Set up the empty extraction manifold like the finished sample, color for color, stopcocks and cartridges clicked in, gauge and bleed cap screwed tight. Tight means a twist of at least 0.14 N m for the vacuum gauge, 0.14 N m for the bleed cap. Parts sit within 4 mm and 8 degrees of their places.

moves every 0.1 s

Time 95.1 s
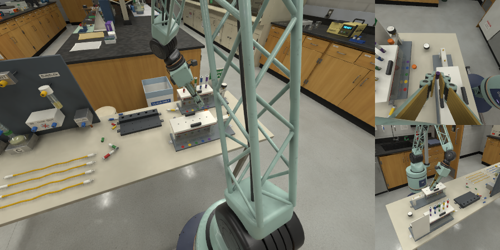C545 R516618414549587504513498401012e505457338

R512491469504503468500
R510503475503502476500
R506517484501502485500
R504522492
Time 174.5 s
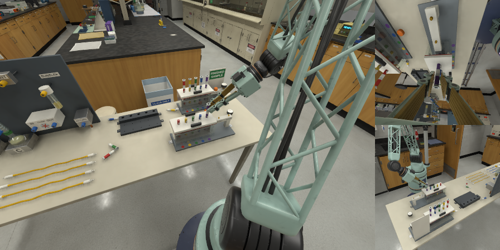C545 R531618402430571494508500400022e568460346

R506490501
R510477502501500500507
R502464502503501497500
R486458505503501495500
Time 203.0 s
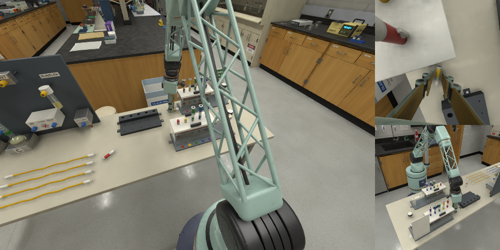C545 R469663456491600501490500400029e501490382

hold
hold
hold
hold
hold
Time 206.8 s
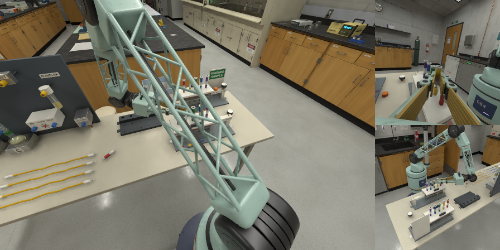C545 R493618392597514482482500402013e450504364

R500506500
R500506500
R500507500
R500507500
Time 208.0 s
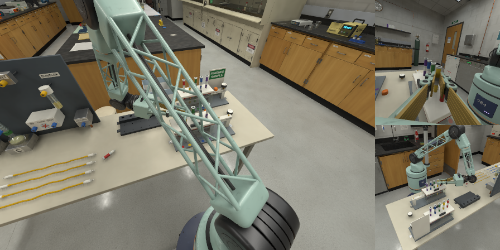C545 R492621392597514482482500402013e449506365

hold
hold
R500500500500500500510
R500500500500500500509
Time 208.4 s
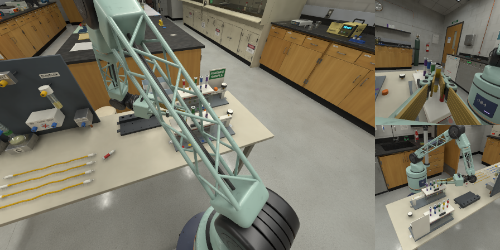C545 R492621392597514482482500402016e449505365

hold
hold
hold
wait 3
R489494502
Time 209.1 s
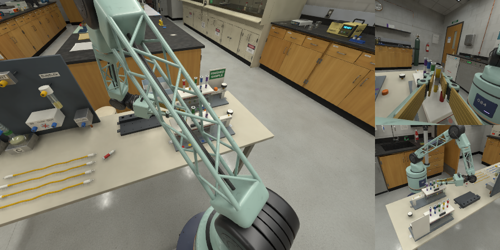C545 R492621392597514482482500402022e449505365

R476487504500499500507
R462483502500497502500
R452482497499495503500
R445486489498491505500
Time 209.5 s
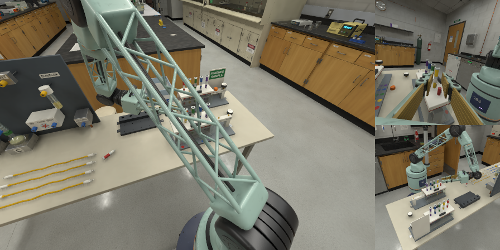C545 R477614392597517486486499401029e444503358

R442493484496486507500
R441499479496483509500
R441503477495481511500
R443506475495481512500
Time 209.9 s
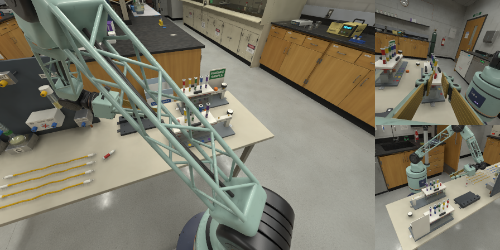C545 R452613384595529508511492401029e434496337

R444509474495481513500
R445513474495481513500
R445514474495481513500
R446517474495481513500
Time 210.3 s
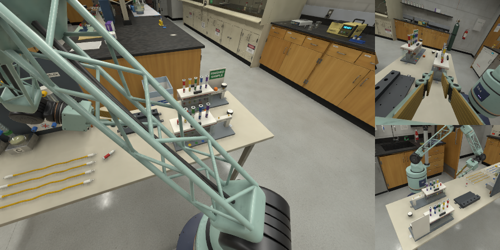C545 R427617373583546531540489409029e428490316

R447520474494481514500
R449522474494481514500
R450524475494481515500
R452529476494481514500
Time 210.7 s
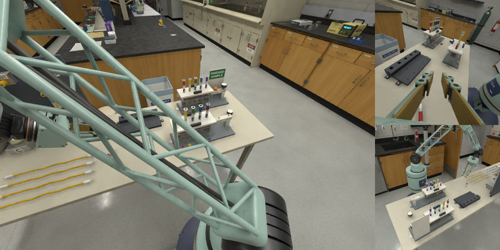C545 R405627362563561548565492425029e427486300

R455533478494482514500
R461541481495485512500
R468544487495488510500
R482543495
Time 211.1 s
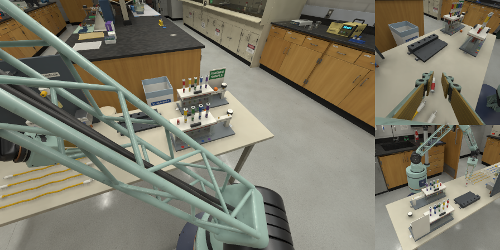C545 R388643354543571556581498441029e422489292

R495534501498497504500
R501525504
R503516504
R502508502
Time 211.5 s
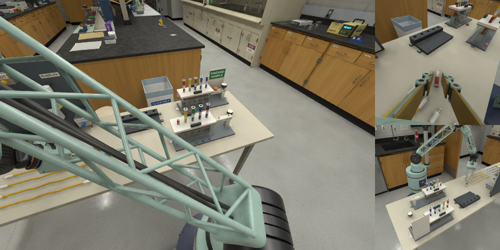C545 R387655355540573556582499443029e417495294

R501503501
hold
hold
hold
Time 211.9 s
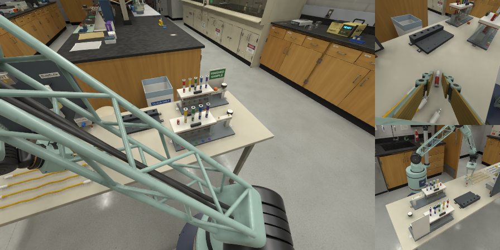C545 R387655355539573556582500443029e418494294

R501502501
R502505502
R503508503
R504510504
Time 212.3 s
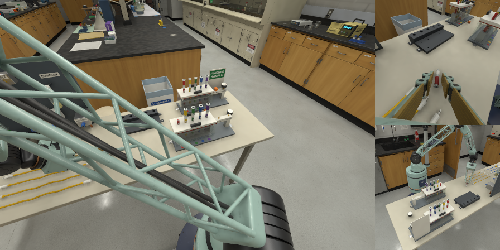C545 R388657356539574556582500443029e417495295

R503511504
R503511504
R502508503
R501505502
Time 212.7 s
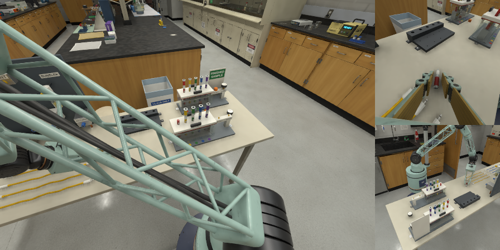C545 R389661357539573556582500443029e415498297

hold
R500501500
R500500499499500501471
hold
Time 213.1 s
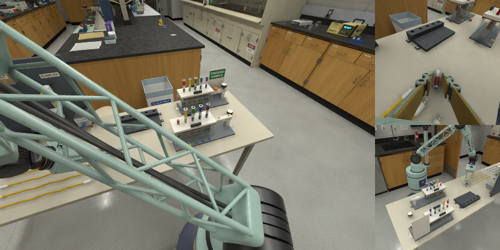C545 R389662357538574555582500443029e415498297

R500500500
hold
hold
hold
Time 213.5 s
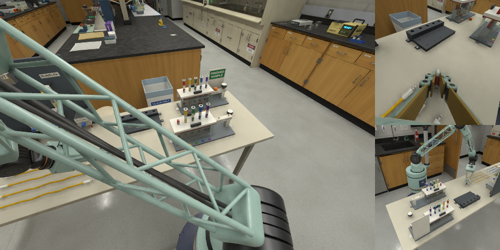C545 R389662357538574555582500443013e415498297

hold
hold
R498488497
R497474494501500501500
R505459495503505506500
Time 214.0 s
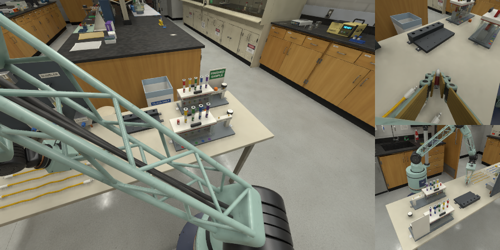C545 R388657356537574555582501443013e418494295

R516454499506512510500
R524457503509519514500
R526465506511524515500
R526473507511527515500
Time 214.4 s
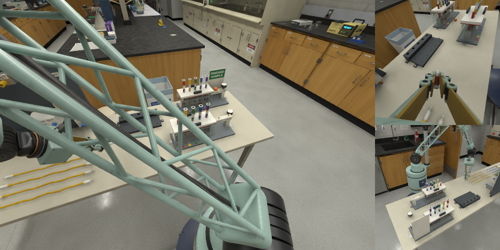C545 R397639357535575556563525427013e433478294

R525476507512527515500
R525478508512527514500
R525480508512527514500
R525481508512527514500
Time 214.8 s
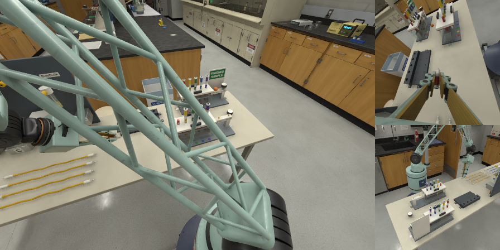C545 R408629360539575554521550416013e443471295

R526481508512526514500
R527482509513526514500
R527482508513526514500
R527483509513526513500
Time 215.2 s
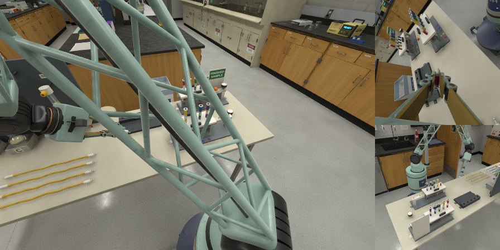C545 R420621364542575552475564427013e453464297

R527484509513526513500
R526485509513526513500
R527485509513527512500
R527486509513527512500
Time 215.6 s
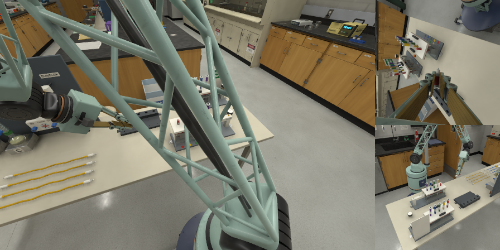C545 R432614368546575548437566458013e462459299

R528486509514526512500
R528487509514526512500
R527488510514526512500
R527489510514526511500
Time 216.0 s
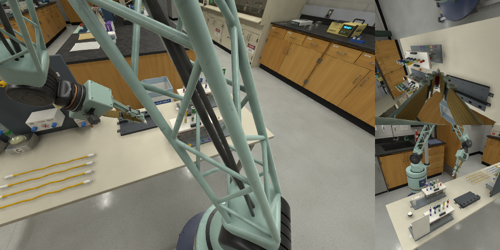C545 R444608372549575544416555501013e471455301

R528489509515526510500
R528489509515527510500
R528490510515527510500
R529492511515527510500
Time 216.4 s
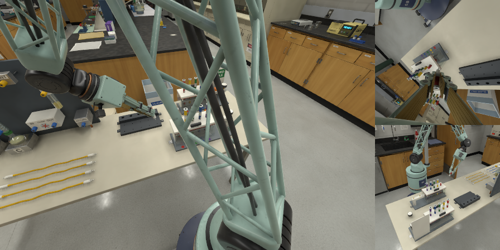C545 R455604376553574540417538540013e479453303

R529493510516527509500
R530494510516527508500
R531497511515527507500
R536503514514526505500
